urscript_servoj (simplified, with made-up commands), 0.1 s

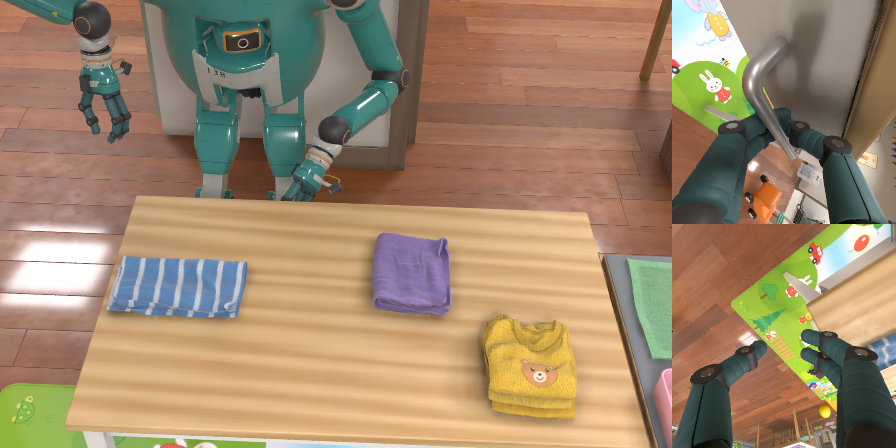R joints 119 91 -91 139 89 -74 14, 400 -241 919, 20 0 -98, 49 87 10, 37, tips 0 -28 146, 12 27 147, -12 26 147. L joints 5 23 -16 126 -160 44 -6, 421 129 701, 71 -44 -55, 46 -30 83, 0, tips 0 2 142, 12 -1 143, -12 -5 145. Torso joints 410. Base. Camera 1812 271 1993, -73 -1 -68, -4 100 2
right: servoj([2.0716, 1.5910, -1.5835, 2.4189, 1.5514, -1.2895, 0.2414])
right: rq_move(180)
right: set_thumb([0.000, -0.028, 0.146])
right: set_index([0.012, 0.027, 0.147])
right: set_middle([-0.012, 0.026, 0.147])
left: servoj([0.0833, 0.4088, -0.2793, 2.1969, -2.7860, 0.7672, -0.1097])
left: rq_move(255)
left: set_thumb([0.000, 0.002, 0.142])
left: set_index([0.012, -0.001, 0.143])
left: set_middle([-0.012, -0.005, 0.145])
set_torso([0.410])
set_base([0.000, 0.000, 0.0000])

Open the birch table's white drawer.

right: servoj([2.0722, 1.5923, -1.5831, 2.4224, 1.5509, -1.2900, 0.2438])
right: rq_move(179)
right: set_index([0.012, 0.027, 0.146])
right: set_middle([-0.012, 0.027, 0.146])
left: servoj([0.0671, 0.4119, -0.2797, 2.2137, -2.7854, 0.7671, -0.1098])
left: set_thumb([0.000, -0.021, 0.125])
left: set_index([0.012, 0.017, 0.133])
left: set_middle([-0.012, 0.017, 0.132])
set_base([0.000, 0.000, 0.0001])
